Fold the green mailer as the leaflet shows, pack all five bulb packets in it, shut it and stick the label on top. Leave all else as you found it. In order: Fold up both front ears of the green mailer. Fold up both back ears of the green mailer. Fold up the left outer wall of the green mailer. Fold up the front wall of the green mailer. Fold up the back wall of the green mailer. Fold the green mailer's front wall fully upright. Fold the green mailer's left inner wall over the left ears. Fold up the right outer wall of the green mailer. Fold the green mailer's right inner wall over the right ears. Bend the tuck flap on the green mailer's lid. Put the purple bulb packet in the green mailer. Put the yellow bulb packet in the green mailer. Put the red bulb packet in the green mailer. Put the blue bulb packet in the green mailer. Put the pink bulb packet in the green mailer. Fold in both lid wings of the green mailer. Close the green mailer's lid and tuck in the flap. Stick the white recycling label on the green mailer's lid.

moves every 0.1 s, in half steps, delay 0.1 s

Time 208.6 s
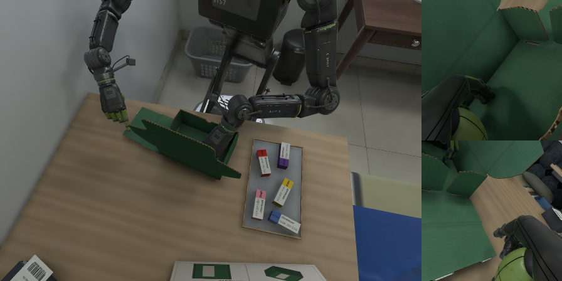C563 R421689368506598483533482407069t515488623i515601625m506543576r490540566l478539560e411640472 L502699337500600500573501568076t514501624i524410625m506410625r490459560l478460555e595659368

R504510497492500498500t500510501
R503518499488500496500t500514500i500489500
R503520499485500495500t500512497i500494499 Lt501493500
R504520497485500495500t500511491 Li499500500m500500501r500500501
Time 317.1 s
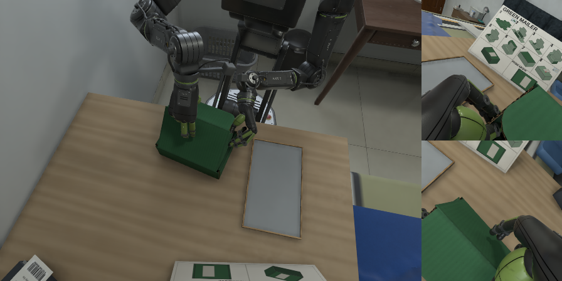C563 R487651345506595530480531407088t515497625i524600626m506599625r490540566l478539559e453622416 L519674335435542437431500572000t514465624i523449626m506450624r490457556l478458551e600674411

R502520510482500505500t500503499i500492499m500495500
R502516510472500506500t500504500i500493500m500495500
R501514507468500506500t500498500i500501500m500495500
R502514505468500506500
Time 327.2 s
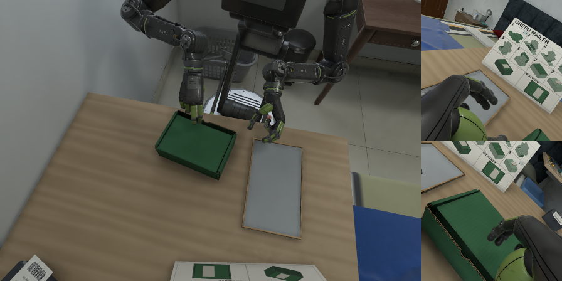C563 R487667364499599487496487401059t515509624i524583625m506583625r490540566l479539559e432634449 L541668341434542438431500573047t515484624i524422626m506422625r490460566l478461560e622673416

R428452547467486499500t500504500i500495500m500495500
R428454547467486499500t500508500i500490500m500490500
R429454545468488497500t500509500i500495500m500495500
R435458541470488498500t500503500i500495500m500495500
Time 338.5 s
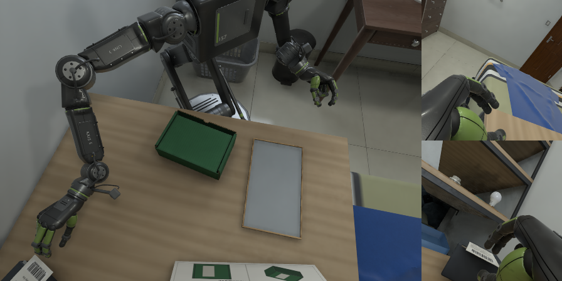C563 R394678257472556422468418453032t515524624i524570625m506570626r490540566l478539560e404632369 L604671374514542410401500485031t515476625i523430625m506430625r490460566l479461559e593699470

hold
R504498500
R504498500
hold
hold
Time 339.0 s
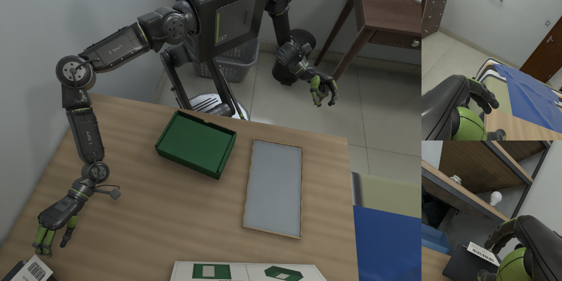C563 R394678257472556422468418453032t515524624i524570625m506570626r490540566l478539560e404632369 L604671374514542410401500485031t515476625i523430625m506430625r490460566l479461559e593699470

R491506487496500503500
R481512471493500505500t500501500m500499499
R478514467495500506500m500499500
R480506472496502503500m500499500
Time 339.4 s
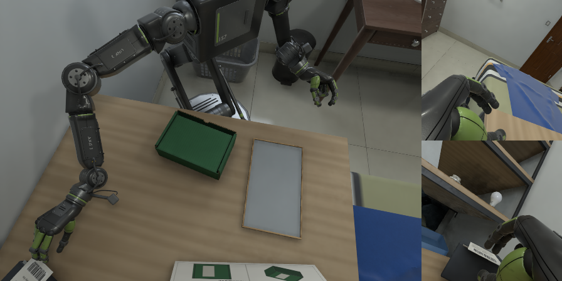C563 R391680252471553420469416455031t515524624i524570625m506570625r490540566l478539560e406637368 L604671374514542410401500485031t515476625i523430625m506430625r490460566l479461559e593699470

R483500476t500504500i500498500m500498500r500500499
R485498477t500499500i500501500m500499500r499500500
R491498487499500502500t500500501i500499500
Rt500499500m500501500
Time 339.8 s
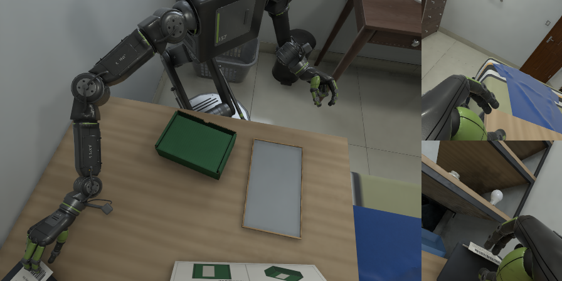C563 R387681247470552420470415456029t515525624i524570625m506568625r490540566l478539559e411645364 L604671374514542410401500485031t515476625i523430625m506430625r490460566l479461559e593699470

hold
Rt500506500i500495500m500495500r501500500
R502496501t500505500m500495500
Ri500495500m500495500
Rt500505500i500495500m500495500
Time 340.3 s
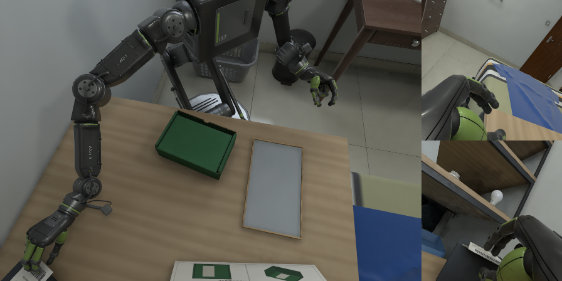C563 R387681247470552420470415456022t515529624i524565625m506565625r490540566l478539559e411645364 L604671374514542410401500485031t515476625i523430625m506430625r490460566l479461559e593699470

Ri500495500m500495500
Rt500504500i500495500m500495500
Rt500505500i500495500m500495500
Rt500505500i500495500m500495500
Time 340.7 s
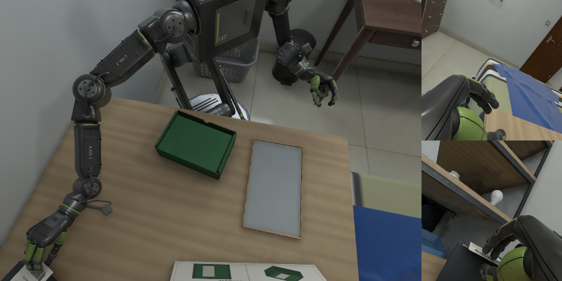C563 R387681247470552420470415456012t515533624i524560625m506560625r490540566l478539559e411646364 L604671374514542410401500485031t515476625i523430625m506430625r490460566l479461559e593699470

Rt500505500i500495500m500499500
Rt500505500i500494500m500500499
Rt500505500i500495500
Rt500502499i499498499m500497499
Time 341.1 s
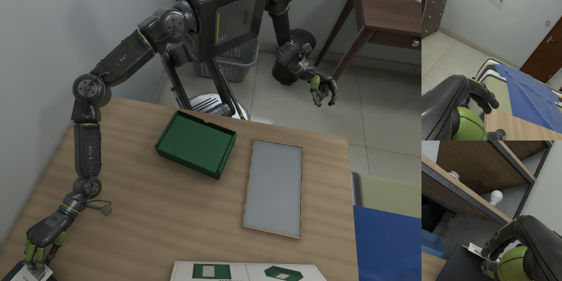C563 R387681247470552420470415457003t515539625i524554626m507558626r490540566l478539559e411645364 L604671374514542410401500485031t515476625i523430625m506430625r490460566l479461559e593699470

Rt501507497i498496498m500495499r500500499l501500499
Rt501512495i498493497m499493498r500500497l501500497
Rt501514495i498492497m499492497
R502498501r500500497
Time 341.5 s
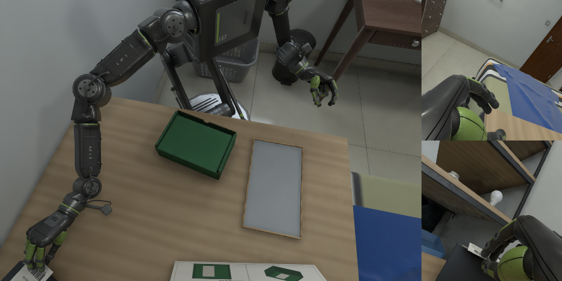C563 R387681247470552420470415457001t515540624i524554626m507557625r491540565l479539558e411645364 L604671374514542410401500485031t515476625i523430625m506430625r490460566l479461559e593699470

R504488506r499500497l500500498
R508476511l500500498
R512464517t501510496r500500497l501501498
R515454523501500498500r500501497l501501498
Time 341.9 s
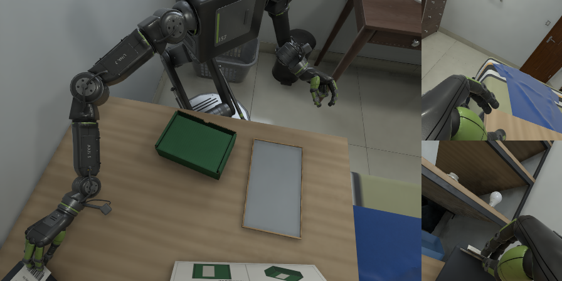C563 R388678247470552420470415456000t515542624i524553626m506554625r490540561l479539555e408641366 L604671374514542410401500485031t515476625i523430625m506430625r490460566l479461559e593699470

R514446525503500499500
R515446523504500497500r500501497l500500498
R515448523504500497500
R519448525504500497500l500501498
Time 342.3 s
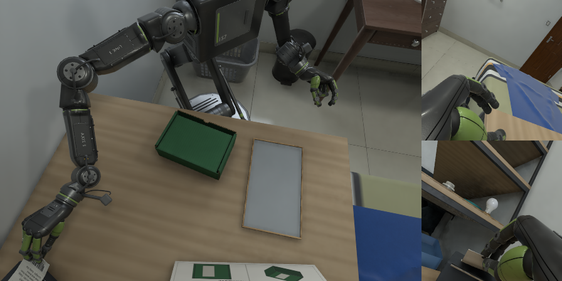C563 R391669252470553421469416455000t515542623i523553625m506554625r490541558l479540553e404632369 L604671374514542410401500485031t515476625i523430625m506430625r490460566l479461559e593699470

R522442531506500496500
R525440535506500496500r499501499l500501499
R517460524
R506486510
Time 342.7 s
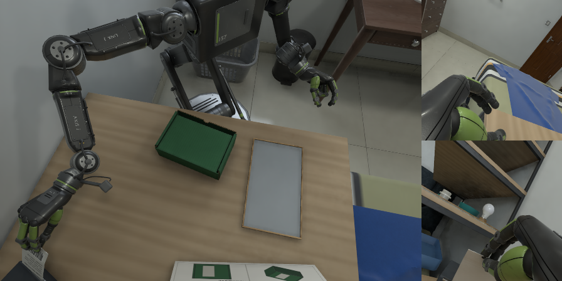C563 R395658258472557423467419452000t515542623i523553625m506554625r490542557l479541551e401618374 L604671374514542410401500485031t515476625i523430625m506430625r490460566l479461559e593699470

hold
hold
hold
hold
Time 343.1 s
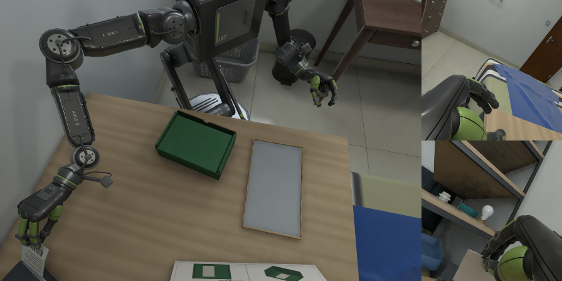C563 R396656259472557423467419452000t515542623i523553625m506554625r490542556l478541551e401616375 L604671374514542410401500485031t515476625i523430625m506430625r490460566l479461559e593699470

R504494502
hold
R502494501
R502496501
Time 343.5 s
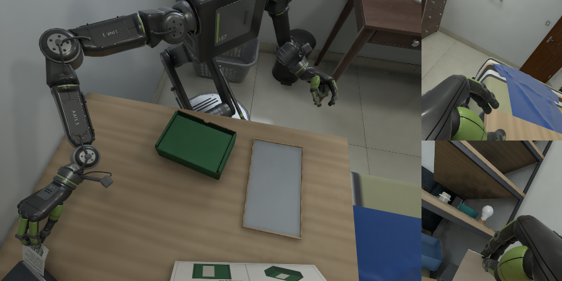C563 R396656259472557423467419452000t515542623i523553625m506554625r490542556l478541551e401616375 L604671374514542410401500485031t515476625i523430625m506430625r490460566l479461559e593699470

hold
hold
R502494501 L502496501
R502484501e499488502 L502486501e499486497
R502468501e499472502 L502470501e500470500
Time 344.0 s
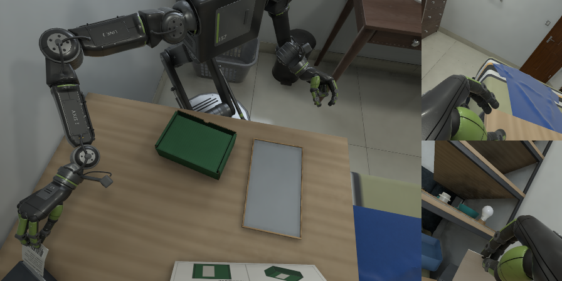C563 R396656259472557423467419452000t515542623i523553625m506554625r490542556l478541551e401616375 L604671374514542410401500485031t515476625i523430625m506430625r490460566l479461559e593699470

R502452501e499458502 L502456501e499458497
R502446501e499454502 L502446501e500456491
R502446501t500509496m500495497r500501499e499454502 L501448503e500456491
R502454501e499458502 L501456503e499458497
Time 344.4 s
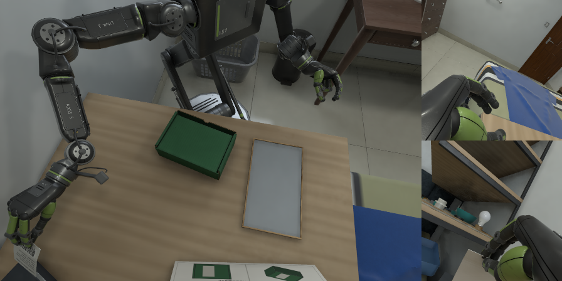C563 R396647259472557423467419452000t515542623i523553625m506554625r490542556l478541551e401608375 L604662374514542410401500485031t515476625i523430625m506430625r490460566l479461559e593691469

R501456503e500458500 L502458501e498460499
R501454503e500458500 L502456501e499458497
R501454503e500458500 L502458501e498458499
R502458501e500460500 L501460503e499458502
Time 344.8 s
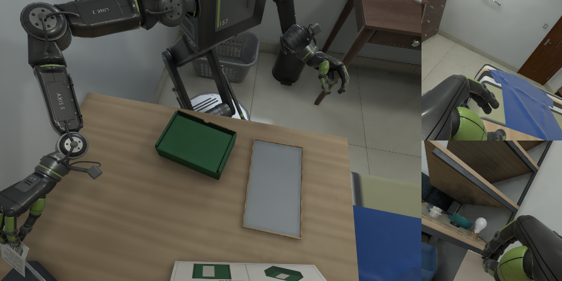C563 R396637259472557423467419452000t515542623i523552625m506554624r490543556l478541551e401598375 L604653374514542410401500485031t515476625i523430625m506430625r490460566l479461559e593682468

R502458501e500462500 L501460503e499458502
R502464501e501464498 L501466503e499458506
R501478503e501476498 L502480501e498470508
hold
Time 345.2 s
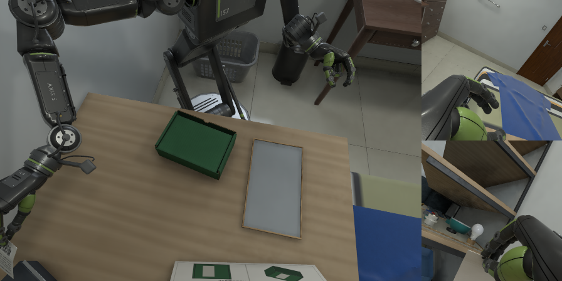C563 R396629259472557423467419452000t515542623i523552625m506554624r490543556l478541551e401590375 L604644374514542410401500485031t515476625i523430625m506430625r490460566l479461559e593673469

hold
hold
hold
hold
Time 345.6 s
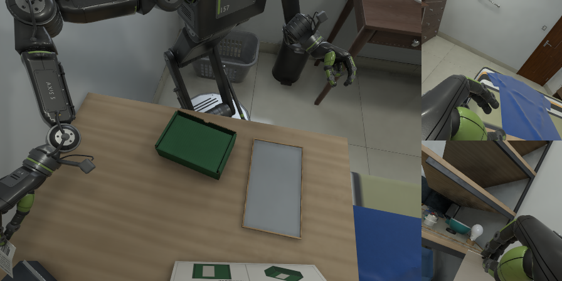C563 R396629259472557423467419452000t515542623i523552625m506554624r490543556l478541551e401589375 L604644374514542410401500485031t515476625i523430625m506430625r490460566l479461559e593671470

R543498521501492498500 L504500497504512493500i500501500m500501500
R585502540499484497500 L504502491508524484500t500498500i500499501
R603502549499480497500 L509504491510528480500t501494499i500501500m500503499
R603504549499480497500 L509504491509528482500t500498500i500503500m500502500
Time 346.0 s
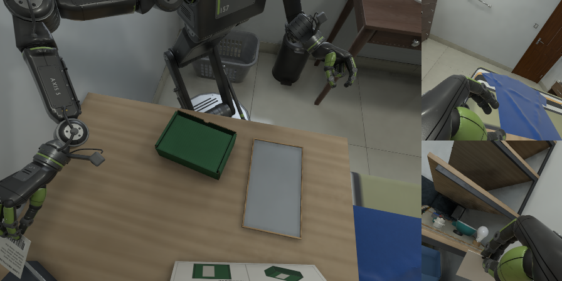C563 R407629264478557421470419450000t515542623i523552625m506554624r490543556l478541551e401585377 L604645373507545411400508496030t515475625i524430626m506431625r490460566l479461559e599668474

R599504547499480497500 L505504489509528482500t500495499m500503499
R600506545497480496500 L504504488508528479500t500501500i500501500m500499500e550466525
R600504545497480496500 L504506488508528479500t500496499i500501500m500502500
R602504546499480497500 L506506487509528482500t500501500m500499500
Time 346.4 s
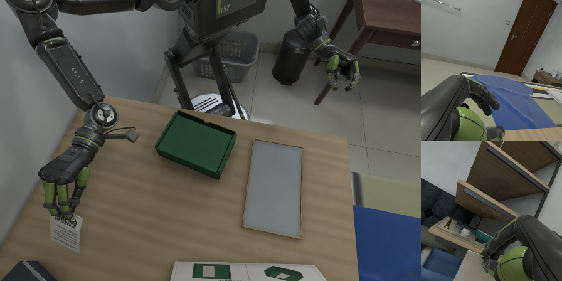C563 R429631274491557418476419446000t515542623i523552625m506554624r490543556l478541551e400584378 L605646370496551414404522517024t515472624i523433625m506433625r490460566l479461559e609662480

R601504548499480497500 L504504487509530482500t500496499i500503499m500502499
R599506547499480497500 L504504488510530480500t500500501i500503500m500502500
R599506544499482497500 L504504488510528480500t500497500i500502500m500502500
R600504545499480497500 L505502489509528482500t500501501i500502501m500502501
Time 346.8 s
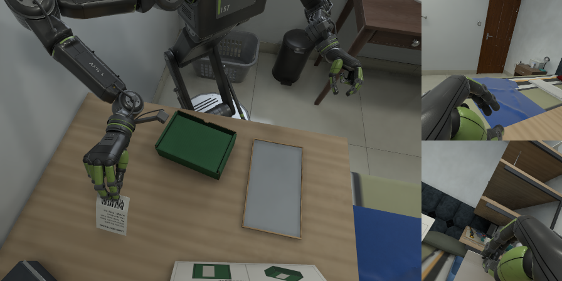C563 R451633284504557418482419444000t515542623i523552625m506554624r490543556l478541551e401589375 L606648367485558420414533539020t515470624i523435625m506435625r490460566l479461559e618654483

R600504545499480497500 L505504489509528482500t500497499i500501500m500501500
R600504545497480496500 L505504489510528480500t499500500i500502500m500502500
R600504545497480496500 L504504487510528480500t500496499i500502499
R599504547499480497500 L504504487509528482500t500500501i500502500m500502500
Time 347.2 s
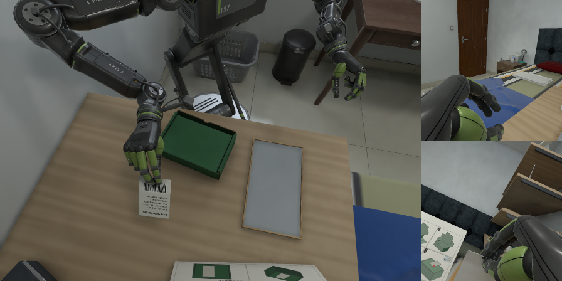C563 R470634292515556418488419443000t515542623i523552625m506553624r490543556l478541551e402596372 L606649365479565427427539556016t515468624i523437625m506436625r490460566l479461559e623647484

R599504547499480497500 L504504488509528482500t500497500i500502500
R602504546499480497500 L504502488509528482500t500500501m500502501
R600506545499480497500 L504502488510528480500t500496499i500502500m500502500
R599504547497480496500 L504504488510528480500t500500501m500502500
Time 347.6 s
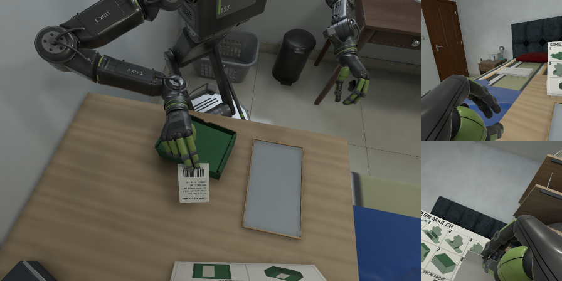C563 R495636303529555422496419441000t515542623i523552625m506553624r490543556l478541551e410615365 L607651361474574438449544574012t515466624i523439625m506439625r490460566l479461559e631635481

R598504546497480496500 L502504487509528482500t500501500e526446479
R598506546499480497500 L502504487509528482500t500501500
R599506547500480496500 L502502487508530479500i500501500m500501500
R600504545498480495500 L502502487508530479500t500499500i501500500m501500500
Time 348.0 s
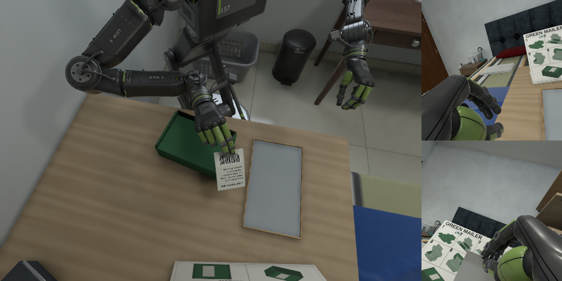C563 R517638313541554426502419442000t515542623i523552625m506553624r490543556l478541551e422632361 L607653358473582450472543586011t515466624i523440625m506440625r490460566l479461559e636624476

R599506544499480497500t500509497m499495497e572558485 L502502487509528482500t500495499i500502499m500502499
R598506546499480497500e574548485 L500504487509528482500t500498500i500502500m500502500
R598504546499480497500e577544489 L500504487510528480500t500496499i499502500m500502500
R598504546499480497500e580542493 L500504487510528480500t500499501i500502501m500502501
